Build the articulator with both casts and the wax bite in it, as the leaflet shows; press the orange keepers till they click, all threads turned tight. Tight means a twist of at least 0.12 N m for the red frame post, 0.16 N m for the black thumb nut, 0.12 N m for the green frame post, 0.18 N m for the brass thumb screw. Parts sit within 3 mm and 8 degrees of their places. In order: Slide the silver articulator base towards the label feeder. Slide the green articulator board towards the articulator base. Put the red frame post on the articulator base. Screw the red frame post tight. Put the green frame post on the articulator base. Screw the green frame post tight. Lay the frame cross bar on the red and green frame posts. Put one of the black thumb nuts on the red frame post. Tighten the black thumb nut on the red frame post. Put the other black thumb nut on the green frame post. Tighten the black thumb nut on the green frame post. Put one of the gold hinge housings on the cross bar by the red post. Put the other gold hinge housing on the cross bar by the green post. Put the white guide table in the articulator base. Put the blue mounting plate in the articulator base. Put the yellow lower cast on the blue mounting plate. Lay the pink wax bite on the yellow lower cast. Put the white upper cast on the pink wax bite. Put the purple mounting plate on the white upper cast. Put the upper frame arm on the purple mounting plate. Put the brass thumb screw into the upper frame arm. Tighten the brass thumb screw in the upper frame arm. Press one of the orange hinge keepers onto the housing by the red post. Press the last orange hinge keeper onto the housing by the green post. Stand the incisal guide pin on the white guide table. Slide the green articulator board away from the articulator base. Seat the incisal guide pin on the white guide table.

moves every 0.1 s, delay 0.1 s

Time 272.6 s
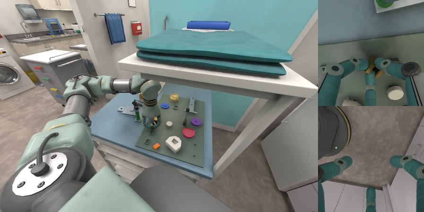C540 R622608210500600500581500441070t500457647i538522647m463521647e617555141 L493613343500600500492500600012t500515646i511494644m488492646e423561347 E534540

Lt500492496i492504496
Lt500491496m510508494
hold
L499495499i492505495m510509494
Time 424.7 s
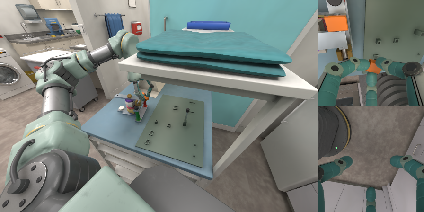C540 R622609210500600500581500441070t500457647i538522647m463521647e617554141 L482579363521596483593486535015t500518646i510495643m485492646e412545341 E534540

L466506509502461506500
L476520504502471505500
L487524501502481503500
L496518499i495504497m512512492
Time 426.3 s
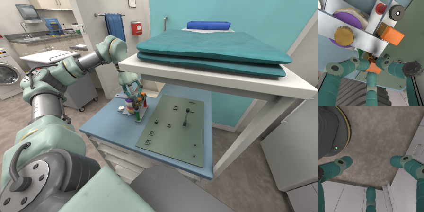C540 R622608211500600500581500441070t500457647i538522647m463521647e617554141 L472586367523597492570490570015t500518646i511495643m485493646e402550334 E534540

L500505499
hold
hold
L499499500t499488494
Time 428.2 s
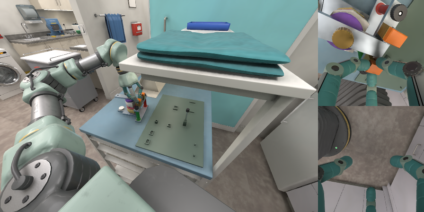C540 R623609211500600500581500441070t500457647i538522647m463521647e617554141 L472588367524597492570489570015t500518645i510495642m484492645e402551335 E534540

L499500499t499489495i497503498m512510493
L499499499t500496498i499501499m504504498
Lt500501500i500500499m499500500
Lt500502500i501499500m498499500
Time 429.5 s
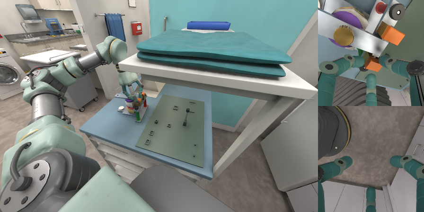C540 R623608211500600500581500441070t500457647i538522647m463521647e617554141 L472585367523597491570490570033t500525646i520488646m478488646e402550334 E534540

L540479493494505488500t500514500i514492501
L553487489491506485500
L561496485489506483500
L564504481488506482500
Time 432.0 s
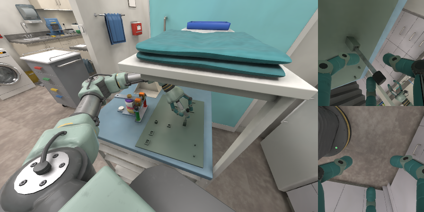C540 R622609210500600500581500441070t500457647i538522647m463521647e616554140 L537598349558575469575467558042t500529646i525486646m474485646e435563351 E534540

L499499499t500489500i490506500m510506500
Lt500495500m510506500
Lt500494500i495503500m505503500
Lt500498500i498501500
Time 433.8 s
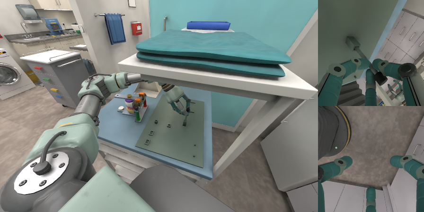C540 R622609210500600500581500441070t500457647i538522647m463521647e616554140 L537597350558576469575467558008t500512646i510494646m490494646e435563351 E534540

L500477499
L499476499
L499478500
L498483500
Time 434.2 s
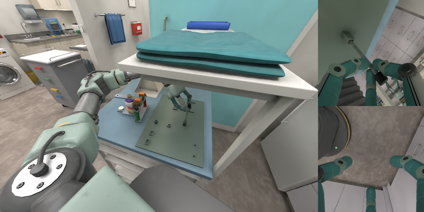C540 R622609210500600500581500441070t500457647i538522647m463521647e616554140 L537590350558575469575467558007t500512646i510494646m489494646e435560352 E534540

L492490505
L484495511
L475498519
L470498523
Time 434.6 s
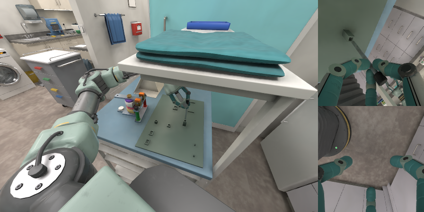C540 R622609210500600500581500441070t500457647i538522647m463521647e616554140 L534586352558576469575467558007t500512646i509495645m490494646e434558352 E534540

L465498526501500502500
L463497528502500503500
L461495530503500505500
L459492531504500507500
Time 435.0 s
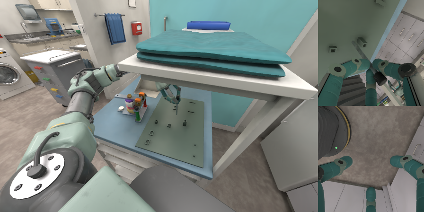C540 R622609210500600500581500441070t500457647i538522647m463521647e617554140 L523586361556577470575468558007t500512646i509495645m490494646e428557349 E534540

L458489531505500510500
L458485532506500512500
L459481532508500515500t500497499m503503498
L461477531509500516500m504504498
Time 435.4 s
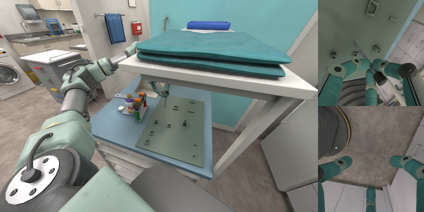C540 R622609210500600500581500441070t500457647i538522647m463521647e617554140 L509583372547584474578473556007t500512646i509495645m490494646e425552348 E534540

L467477525509500516500t499496498i498502499m505504497
L474478519508500514500
L479481515507500513500
L482481514506500512500
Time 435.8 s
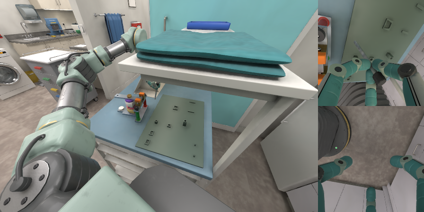C540 R622609210500600500581500441070t500457647i538522647m463521647e617554140 L498576381532593483582481554006t500511645i509496645m490494645e427543348 E534540

L483481513506500512500t500498499i501499500m502504498
L484480512506500512500
L485480511507500512500m503504498
L485479511507500512500i498501499m503503498
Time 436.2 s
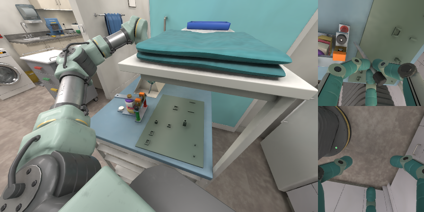C540 R622609210500600500581500441070t500457647i538522647m463521647e617554140 L492571386519598489584489553007t500511646i509495645m490494645e430535347 E534540

L483476512508500514500
L482473513508500515500
L487478509506500512500i500500501m502503499
hold
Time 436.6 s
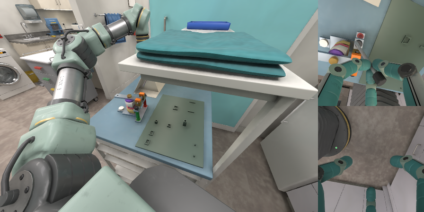C540 R622609210500600500581500441070t500457647i538522647m463521647e617554140 L486563390504600498585498552006t500511646i508496645m490494645e434527346 E534540

L497495501
Li498500499m503503498
hold
hold
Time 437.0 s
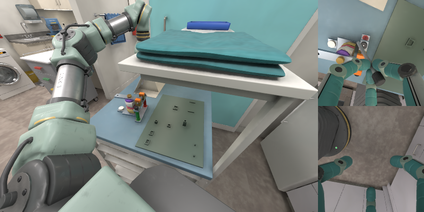C540 R622609210500600500581500441070t500457647i538522647m463521647e616554140 L485561391500600500585500552006t500511646i508495645m490494646e436523345 E534540

Li501500500
hold
Li499501499
hold
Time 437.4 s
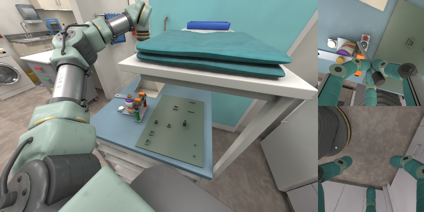C540 R622609210500600500581500441070t500457647i538522647m463521647e616554140 L485561391500600500585500552006t500511646i509495645m490494646e436523345 E534540

hold
L485498497500497496500i501500500
L468497495499493491500
L445496493497489485500i499500500
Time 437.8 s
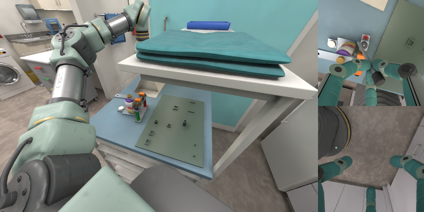C540 R622609210500600500581500441070t500457647i538522647m463521647e616554140 L483561391502600500585499553006t500511646i508495645m490494646e435523345 E534540

L429497492495486480500
L420498491493484478500
L418500490492484477500i501500500
L425504485491485479500
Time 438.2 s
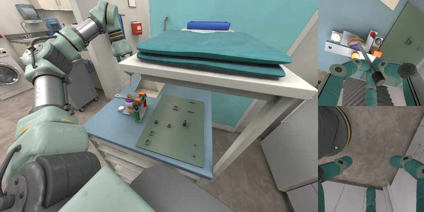C540 R622608210500600500581500441070t500457647i538522647m463521647e617554140 L461560389524597496573485567006t500511646i508495645m490494646e415531339 E534540

L436508480491487481500
L456514481493490487500i499500500
L474517486496494492500
L490513493
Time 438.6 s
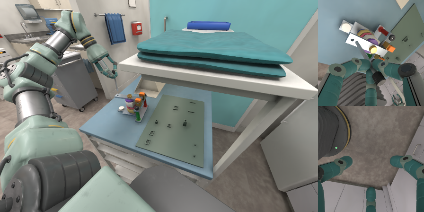C540 R623608211500600500581500441070t500457647i538522647m463521647e617554141 L442563383544589493558478578006t500511646i508495645m490494645e398542329 E534540

L497507497499499499500
hold
hold
hold
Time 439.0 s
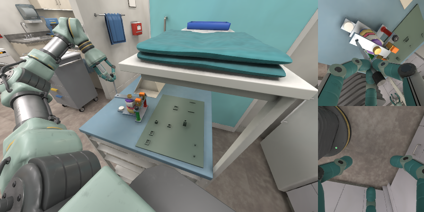C540 R623609211500600500581500441070t500457647i538522647m463521647e617554141 L440566382546588492556478579006t500511646i508495645m490494646e395546327 E534540

hold
hold
L501498498
L501497498
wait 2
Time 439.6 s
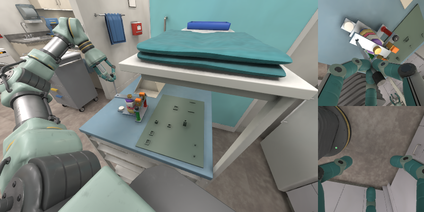C540 R623609211500600500581500441070t500457647i538522647m463521647e617554141 L440566382546588492556478580006t500511646i508495645m490494646e395546327 E534540

hold
hold
L501503498501500499500
L501506498502500498500
L501507497
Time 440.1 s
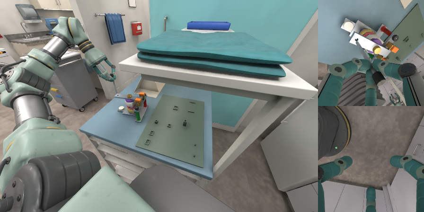C540 R623609211500600500581500441070t500457647i538522647m463521647e617554141 L441566382546588492556477579006t500511646i508495645m490494646e395546327 E534540

hold
hold
hold
L500498499
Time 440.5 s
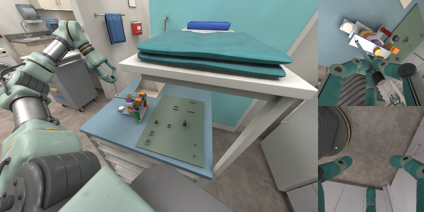C540 R623609211500600500581500441070t500457647i538522647m463521647e617554141 L441568382548588494556475579006t500511646i508495645m490494646e393548326 E534540

Lt500498500i500501500
hold
L500499499
L500500499
L500502499
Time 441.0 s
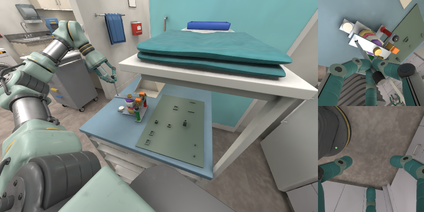C540 R623609211500600500581500441070t500457647i538522647m463521647e617554141 L441568382548588494556475579006t500512646i509496645m490494645e393548326 E534540

L500503499
L499504499
L499503499
hold
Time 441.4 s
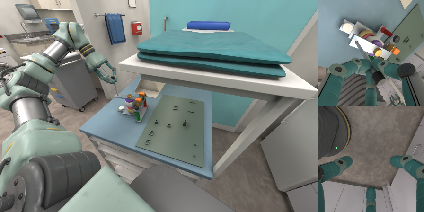C540 R623609211500600500581500441070t500457647i538522647m463521647e617554141 L441570382548588494556475579006t500512646i509496645m490494646e393548326 E534540

hold
hold
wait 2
L500506498
L500514498
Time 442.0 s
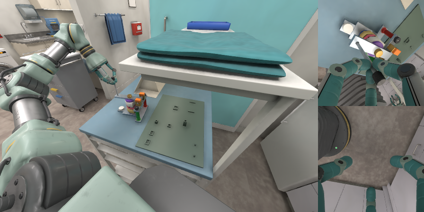C540 R623609211500600500581500441070t500457647i538522647m463521647e617554141 L441570382548588494556475579006t500512646i509496645m490494646e393549325 E534540

L500524498
L500530499m502502499
L500531499
L500527499
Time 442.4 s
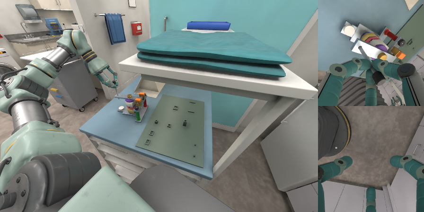C540 R623609211500600500581500441070t500457647i538522647m463521647e617554141 L441577382547588493556476579006t500512646i509496645m490494646e391551324 E534540

L499521498t500497499i499500500m503503499
L499516497
L500509497
L500504498
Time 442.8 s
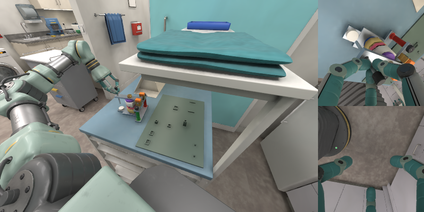C540 R623609211500600500581500441070t500457647i538522647m463521647e617554141 L441586382548588493556476579006t500511646i508496645m490494646e390554322 E534540

hold
hold
hold
Lm502502499
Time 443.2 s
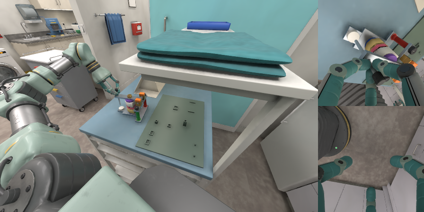C540 R623609211500600500581500441070t500457647i538522647m463521647e617554141 L441587382548588494556475579006t500511646i508496645m490494646e389554322 E534540

Lt500499500m501501500
Lt500501500i501500500m499500500
Lt500502500i502499500m498499500
Lt500504500i504498500m497498500
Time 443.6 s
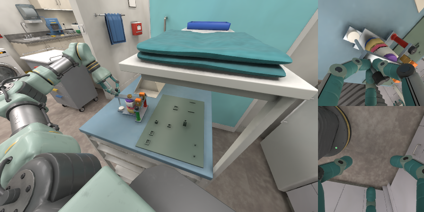C540 R623609211500600500581500441070t500457647i538522647m463521647e617554141 L441587382548588494556475579007t500512647i509496645m489493647e389554322 E534540

Lt500505500i504497500m496498500
Lt500507500i507496501m494497500
Li506496501
hold
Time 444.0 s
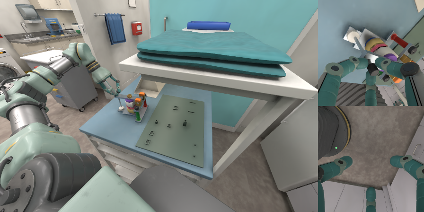C540 R623609211500600500581500441070t500457647i538522647m463521647e617554141 L441587382548588494556475579018t500518647i513493646m485491647e389554322 E534540

hold
L500497499i502498501
L500488499i503498501
L499477499t500504500i506496501m497498500
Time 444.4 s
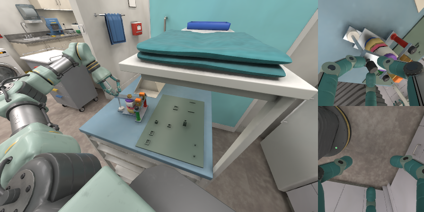C540 R623609211500600500581500441070t500457647i538522647m463521647e617554141 L441587382548588493556475579025t500521647i517490646m482489647e389554322 E534540

L500467499t500512500i512493500m489494500
L501464498t500520500i517491500m483490500
L505472495499501501500t500524500i521488500m478488500
L508483491499503502500t500526500i522487500m477487500
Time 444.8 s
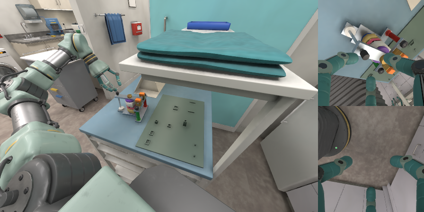C540 R623609211500600500581500441070t500457647i538522647m463521647e617554141 L441577382548588494556475579056t500536647i531482647m470482647e391552323 E534540

L513494487497504503500t500526500i523486500m476486500
L517498483497506504500t500526499i524486499m476486499
L521501480495506505500t500523500i523487499m477487499
L523502477495507505500t500513500
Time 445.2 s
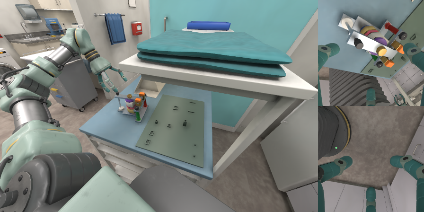C540 R623609211500600500581500441070t500457647i538522647m463521647e617554141 L446575377544589489561480577123t500570647i560465647m440465647e392550325 E534540

L524504476494508505500t500506500
L525504475494508505500t500505499
L524505475493508505500t500503499e509493508
L524506474493508505500t500501500e510492509
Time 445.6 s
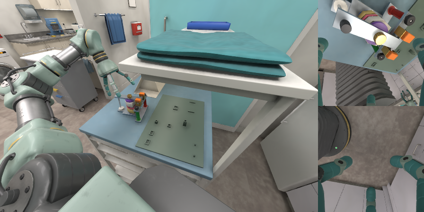C540 R623609211500600500581500441070t500457647i538522647m463521647e617554141 L453577369537591479568489572142t500582647i571459646m429459647e394549327 E534540

L523506474493508504500e510493509
L523507474493508504500e511492509
L523507474493508504500e512493510
L523507474492508505500
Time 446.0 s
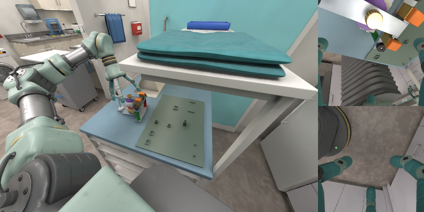C540 R623608211500600500581500441070t500457647i538522647m463521647e617554141 L461579361529590469575498566142t500582647i571459646m429459647e397547330 E534540

L522507474492508504500
L521508473492508504500
L521508473493508504500
L521508472493508504500
